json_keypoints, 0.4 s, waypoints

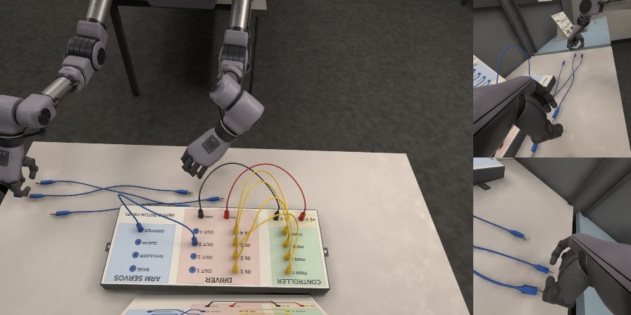R 725 -368 45, -10 -1 -99, 98 -16 -10, 12, tips 16 28 109, 23 65 109, 5 44 74, -11 40 66, -27 38 59. L 666 99 107, -20 -21 -96, -68 73 -2, 31, tips 15 -24 124, 23 -70 125, 5 -70 125, -13 -71 122, -33 -71 109. Base. Camera 1213 189 839, -61 2 -79, -1 100 4
{"right": {"points": [737.7, -366.9, 164.8, 709.7, -365.8, 47.0, 740.7, -370.9, 43.8], "thumb": [15.7, 27.7, 108.6], "index": [22.5, 65.1, 109.4], "middle": [5.0, 43.6, 74.2], "ring": [-11.3, 40.2, 66.1], "little": [-27.0, 37.6, 59.5]}, "left": {"points": [689.7, 124.0, 222.1, 648.7, 117.4, 106.6, 683.4, 79.7, 107.8], "thumb": [14.7, -23.6, 124.1], "index": [22.5, -70.0, 125.3], "middle": [5.0, -69.8, 125.4], "ring": [-12.9, -70.6, 121.9], "little": [-33.0, -70.8, 109.4]}, "base": [0.0, 0.0, 0.000]}

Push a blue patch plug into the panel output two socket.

{"right": {"points": [740.5, -366.8, 162.7, 712.5, -365.8, 45.0, 743.5, -370.8, 41.8], "thumb": [15.8, 28.2, 107.9], "index": [22.3, 64.8, 109.6], "middle": [5.0, 43.6, 74.3], "ring": [-11.3, 40.9, 66.2], "little": [-27.0, 37.5, 58.9]}, "left": {"points": [689.8, 124.0, 222.1, 648.7, 117.4, 106.7, 683.5, 79.7, 107.9], "thumb": [14.8, -23.4, 124.1], "index": [22.5, -70.1, 125.3], "middle": [5.0, -69.4, 125.3], "ring": [-13.3, -70.6, 121.8], "little": [-32.9, -70.1, 109.4]}, "base": [0.2, 0.0, 0.000]}
